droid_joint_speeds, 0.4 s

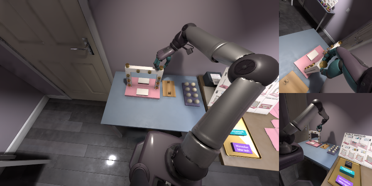R joints 10 46 46 66 5 82 -98, 530 227 263, 1 0 -100, -55 83 0, 26, tips 15 26 124, 23 66 125, 6 67 125, -10 40 66, -21 39 60. Torso joints 634. Base. Camera 7 179 745, 49 19 -85, 36 -93 0

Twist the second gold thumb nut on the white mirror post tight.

[0.32, -0.47, -0.11, 0.73, 0.41, -1.06, 0.85, 0.93, 0.000, 0.005, 0.000, 0.001, -0.002, 0.001, 0.000, -0.017, 0.000, 0.000, 0.000, 0.000, 0.000, 0.000, 0.000, 0.000, 0.000, 0.000, 0.000]
